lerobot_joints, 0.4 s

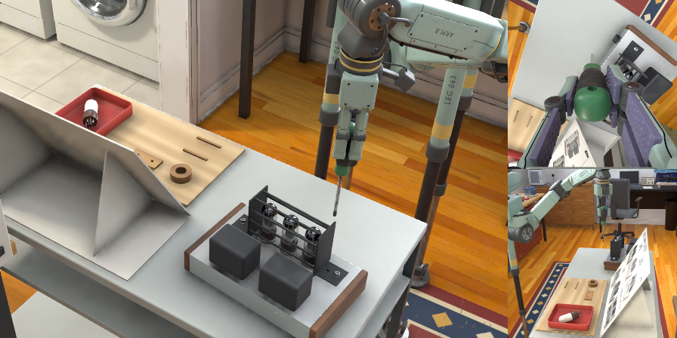R joints -62 116 64 90 61 113 -154, 668 78 259, 0 -1 -100, 92 40 -1, 31. Torso joints 607. Base. Camera 1631 356 1037, -69 -32 -65, -45 89 4
{"j1.pos": -62.2, "j2.pos": 116.0, "j3.pos": 63.8, "j4.pos": 90.3, "j5.pos": 60.9, "j6.pos": 113.2, "j7.pos": -154.1, "grip.pos": 26, "t1.pos": 607.2, "forward.pos": 0.0, "left.pos": 0.0, "turn_left.pos": 0.0}

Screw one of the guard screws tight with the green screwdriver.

{"j1.pos": -54.5, "j2.pos": 115.3, "j3.pos": 72.2, "j4.pos": 73.6, "j5.pos": 69.2, "j6.pos": 112.5, "j7.pos": -150.6, "grip.pos": 16, "t1.pos": 607.8, "forward.pos": 0.0, "left.pos": 0.2, "turn_left.pos": 0.0}
